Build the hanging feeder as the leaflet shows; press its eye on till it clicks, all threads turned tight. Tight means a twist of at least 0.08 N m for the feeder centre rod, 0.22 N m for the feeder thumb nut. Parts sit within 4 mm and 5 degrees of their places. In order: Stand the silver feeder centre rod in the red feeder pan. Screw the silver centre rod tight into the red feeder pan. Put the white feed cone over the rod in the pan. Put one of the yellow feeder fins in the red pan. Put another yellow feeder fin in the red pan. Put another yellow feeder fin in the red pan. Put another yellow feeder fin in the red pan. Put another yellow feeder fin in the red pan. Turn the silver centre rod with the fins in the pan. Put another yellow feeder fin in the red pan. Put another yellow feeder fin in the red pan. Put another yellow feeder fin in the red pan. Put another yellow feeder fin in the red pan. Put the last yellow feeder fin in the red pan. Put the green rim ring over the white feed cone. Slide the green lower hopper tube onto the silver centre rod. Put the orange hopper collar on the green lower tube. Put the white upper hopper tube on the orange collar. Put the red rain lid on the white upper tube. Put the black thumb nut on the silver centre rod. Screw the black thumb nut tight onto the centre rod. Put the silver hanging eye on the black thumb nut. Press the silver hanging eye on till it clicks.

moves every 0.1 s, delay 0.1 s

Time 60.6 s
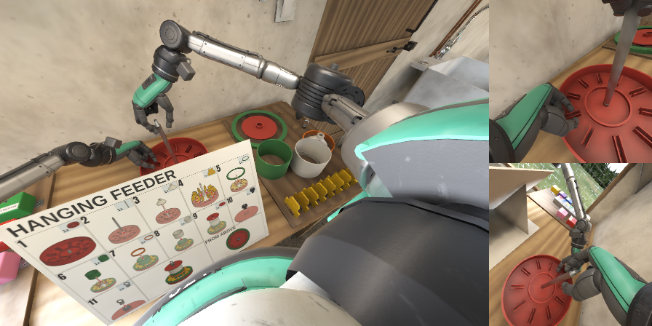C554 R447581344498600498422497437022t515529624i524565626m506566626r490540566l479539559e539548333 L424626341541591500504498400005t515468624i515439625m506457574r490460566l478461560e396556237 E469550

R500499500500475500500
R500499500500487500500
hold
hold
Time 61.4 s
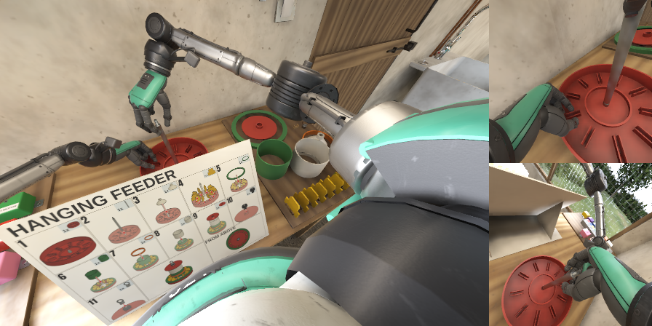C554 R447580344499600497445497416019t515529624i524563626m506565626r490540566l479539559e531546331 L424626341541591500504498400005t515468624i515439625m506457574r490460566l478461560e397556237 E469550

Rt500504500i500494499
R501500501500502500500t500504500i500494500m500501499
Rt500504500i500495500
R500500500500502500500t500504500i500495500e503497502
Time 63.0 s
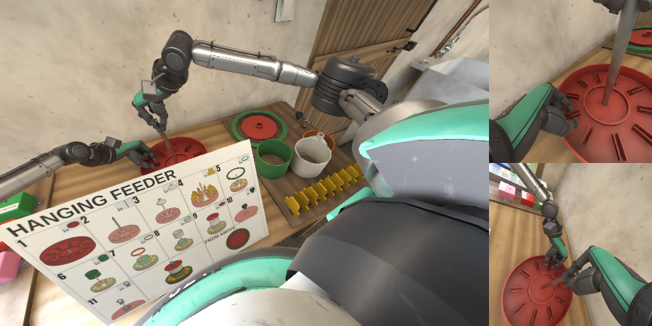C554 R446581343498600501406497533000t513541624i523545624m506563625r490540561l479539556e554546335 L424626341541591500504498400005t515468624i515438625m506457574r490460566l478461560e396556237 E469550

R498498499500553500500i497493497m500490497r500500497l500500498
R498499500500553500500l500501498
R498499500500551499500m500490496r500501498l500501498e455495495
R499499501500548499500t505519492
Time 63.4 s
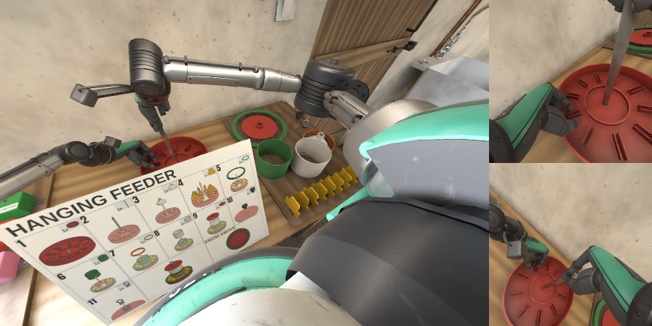C554 R445581343498600502456497590000t513541624i522546624m506564625r491540558l479540553e539545333 L424626341541591500504498400005t515468624i515439626m506457574r490460566l478461560e396555237 E469550

R500499501500540499500
R500499500500531499500t505516494i499493497m500492497r499501499l500501499e470495492
R501499500500518499500t505513495i499494498m500493497
R501499500500507499500m500492497
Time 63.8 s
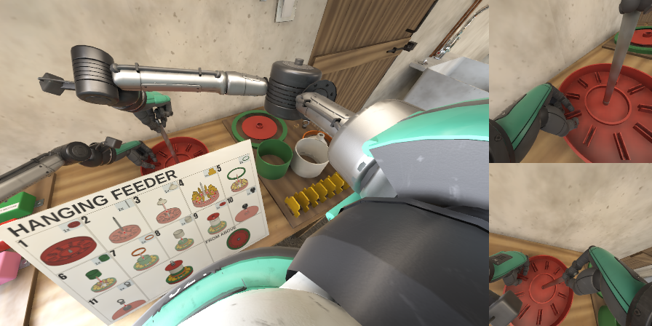C554 R445581343500600503509497600000t514541624i523545624m506564625r490541557l479541552e526544330 L424626341541591500504498400005t515468624i515439625m506457574r490460566l478461560e397556237 E469550

Rt504514495r500501499 Lm500499500
Rt502516494i497494497
hold
R501499500500499500500t501507498i499497499m500496499e503494502
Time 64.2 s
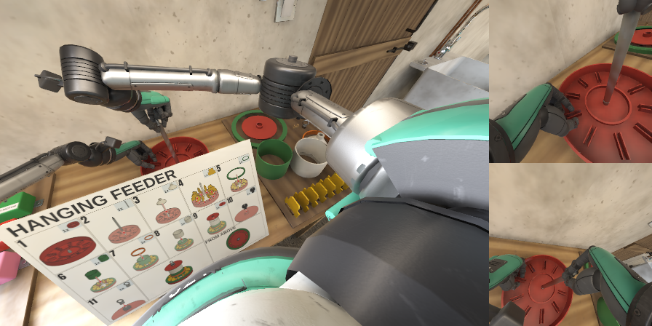C554 R445581343501600503512497599000t514541624i523546624m506564625r490542556l478542551e525544330 L424626341541591500504498400005t515468624i515439625m506456574r490460566l478461560e397556237 E469550

Rt501499500i501500500m500500499r500499500e503492502
R501499500500498501500t501498500i500501500m500501500
Rt500498500m500502500e503493502
R501500499500492500500t501498500i501504501m500502500
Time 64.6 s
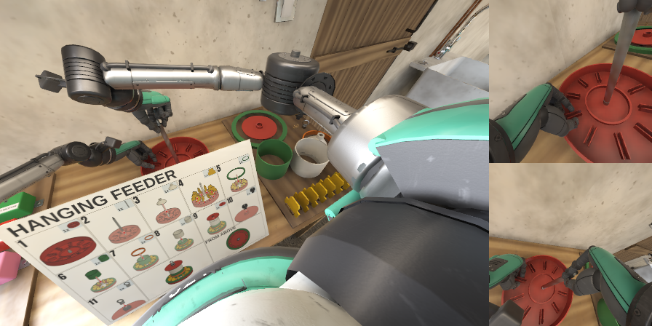C554 R445581343500600503510497599002t513538624i523546624m506566625r490541556l478541551e527541331 L424626341541591500504498400005t515468624i515439625m506456574r490460566l478461560e396556237 E469550

R501499499500484500500t501497500i501506501m500504500
R501500500500473500500t501492500i501515502m500508500r500498502l500500503
R501500500500464500500t501492500i501517502m500506500r500499506l500499503 Lm500501500
R502500500500458500500i501515500m500502500l501498506
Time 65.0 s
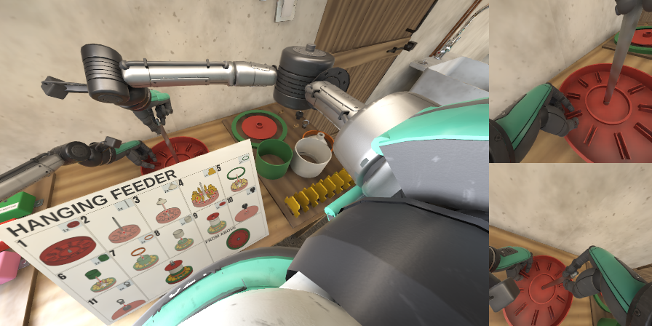C554 R445581343500600503472497596018t514532624i524557626m506573625r490540559l478541553e537540334 L424626341541591500504498400005t515468624i515439625m506456574r490460566l478461560e396556237 E469550

R502499500500454500500t501497500i500510499m500498500r500500503
R502499500500452501500i500504499m500497500r500500502l500500503
R501499501500452501500m500496500r500500502l500500502
R501500502500452501500m500496500r500500502
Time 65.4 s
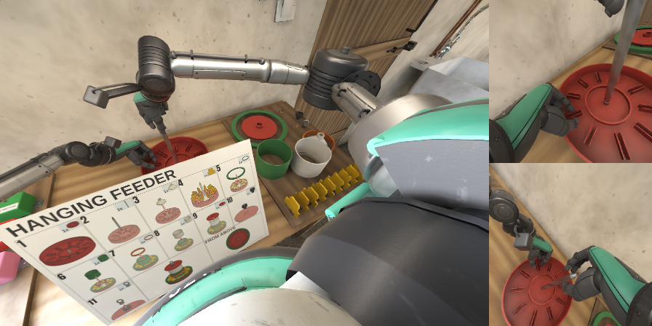C554 R446581343499600502416498555024t515529624i524566625m506570625r490540563l478540558e552542335 L424626341541591500504498400005t515468624i515439625m506457574r490460566l478461560e396556237 E469550

R501500503499452501500m500496500r500500502
R501499503499453501500m500497500r500500502l500500501
R500500502500454501500
R499500502500453500500 Li500499500m500499500
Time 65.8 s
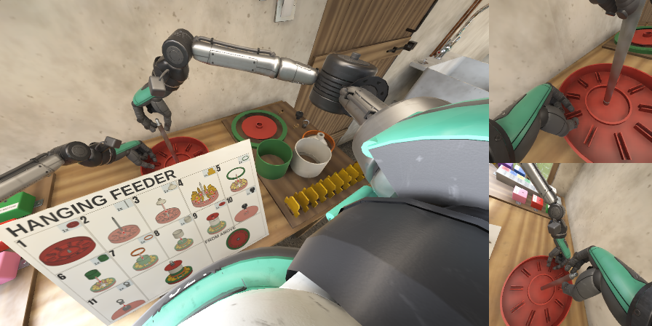C554 R446581344498600500401498487022t515529624i524566625m506566625r490540565l478540559e552544335 L424626341541591500504498400005t515468624i515439625m506457574r490460566l478461560e396556237 E469550

R499500502500452500500
R499500501500453500500
R500500501500456500500
R500499500500462500500
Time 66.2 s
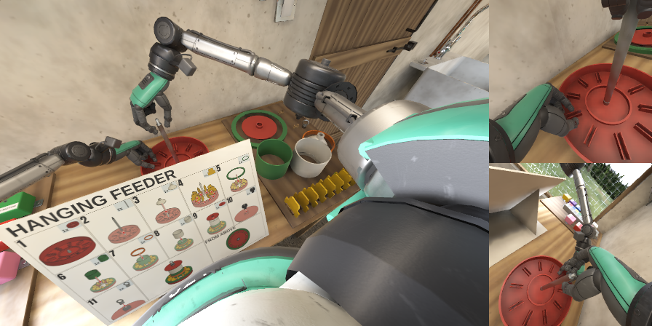C554 R446580344499600498433497426022t515529624i524566625m506566625r490540566l478540559e536546333 L424626341541591500504498400006t515468624i516439625m506456574r490460566l478461560e396556237 E469550

R499500500500471500500e466487492
R499500500500482500500 Lm500501500
hold
hold
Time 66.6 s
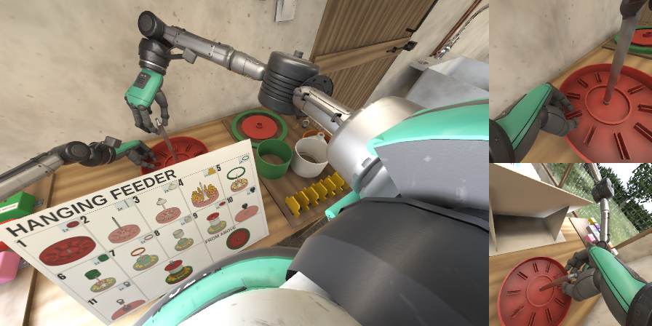C554 R446580344499600497457497410022t515529624i524566625m506565625r490540566l478540559e526542330 L424626341541591500504498400005t515468624i516439625m506457574r490460566l478461560e397555237 E469550

R501500500
Rt500499500m500499500
Rt500504500i500496500m500495500
R500500500500501500500t500504500
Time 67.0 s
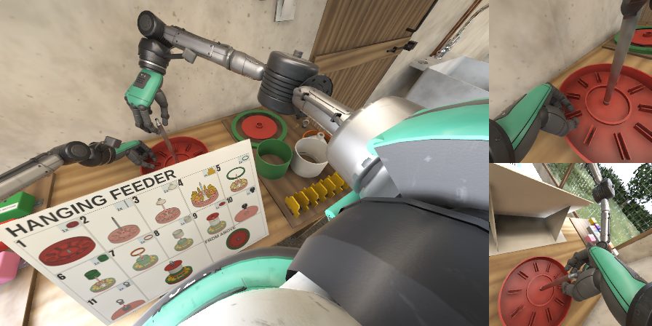C554 R446580344499600497457497410020t515529624i524565625m506564625r490540566l478540559e526542330 L424626341541591500504498400005t515468624i516439625m506457574r490460566l478461560e396555237 E469550

R500500500500502500500i499496500m500495500
Rt500503500i499496500m500495500
R500500501500502500500t500503500i500496500m500495500 Lm500499500
Rt500504500i500496500m500495500
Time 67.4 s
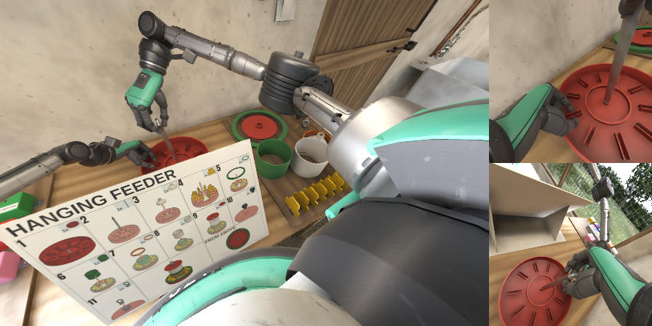C554 R446580344499600497454497411010t515533624i523560625m506558626r490540566l478540559e526542330 L424626341541591500504498400005t515468624i516439625m506457574r490460566l478461560e396555237 E469550

R500500500500502500500t500498500i500495500m500499499
Ri500495500m500500499
R501499500500507500500i500495500
R501499500500517500500t500507499i499498499m500496499 Lm500501500
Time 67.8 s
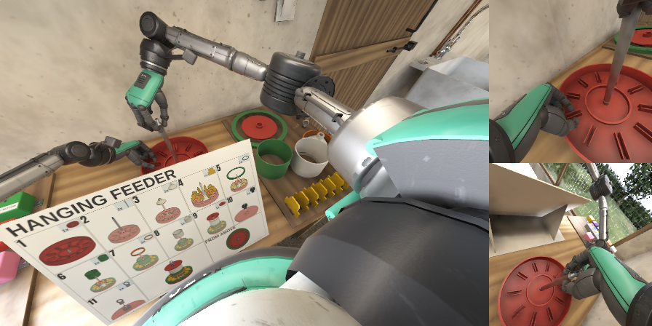C554 R446580344499600497450497414009t515531624i524555626m506557625r490540566l478540559e529543331 L424626341541591500504498400006t515468624i516438625m506456574r490460566l478461560e397555237 E469550

R502500501501529500500t501515496i498495497m500493497r500501498l501500498e537503509
R502500502501540500500t502522493i498492496m500489496r500500497
R502499501500546501500i498490496m499489495r500500497l501500497
R502499500500549501500t502518493m499488494r500500497
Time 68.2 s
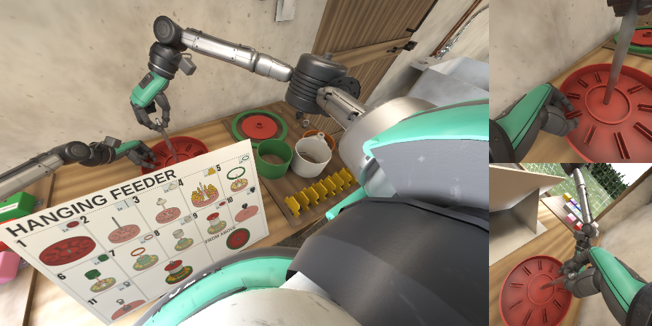C554 R446581345498600499412498453005t515536624i524555625m507557626r490540563l479540557e546544335 L424626341541591500504498400005t515468624i516438625m506457574r490460566l478461560e396555237 E469550

R502499499500549501500r500500497l500500498e534488502
R501499498499547501500r500500497l500500498
R500499498499545501500r500500497l500500498e510493500
R499498498500546500500 Lm500499500
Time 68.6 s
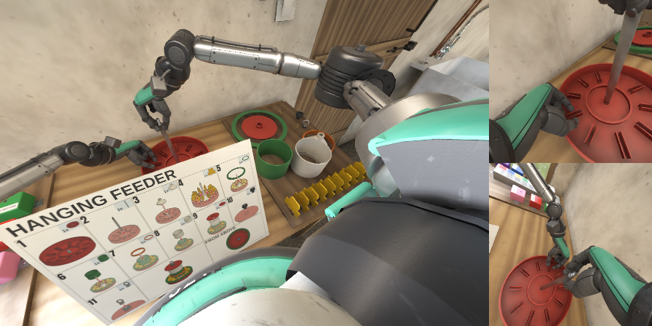C554 R447581344497600500403497522004t515536624i524555625m506556625r490540560l479540554e556540335 L424626341541591500504498400005t515468624i516438625m506457574r490460566l478461560e396556237 E469550

R499498498500548500500r500501498l500501498
R498498498500551500500
R498498498500553499500
R497499498501552499500i498491496r499501498l500501498e456495497
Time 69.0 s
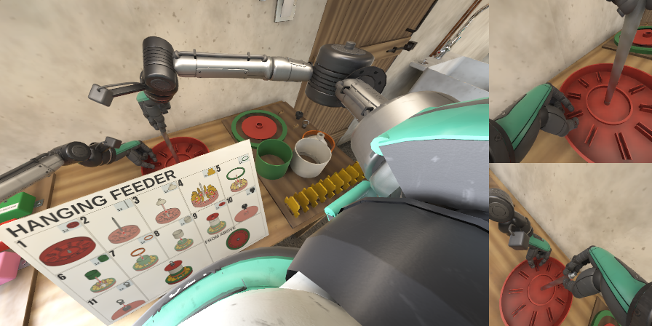C554 R447581344498600502444498583004t515536624i524555625m506556625r491541558l479541553e546540335 L424626341541591500504498400006t515468624i516438625m506456574r490460566l478461560e396556237 E469550

R497499499501549499500
R498498499501541499500 Lm499500501
R498498499500531499500r500502499
R499499500500518500500
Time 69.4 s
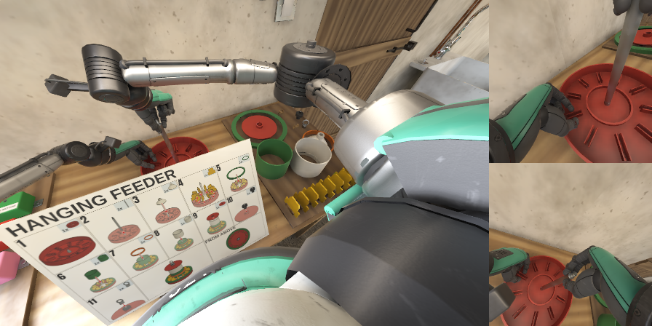C554 R446581344500600503502497600004t515536624i524555625m506556625r490542556l478542551e530539332 L424626341541591500504498400006t515468624i516438625m506456575r490460566l478461560e396555237 E469550

hold
Rt502517494i498493497 Lm501500500
Rt501512496i498495498m499491496
Rt501510496i499496498m499492496 Lm500500499
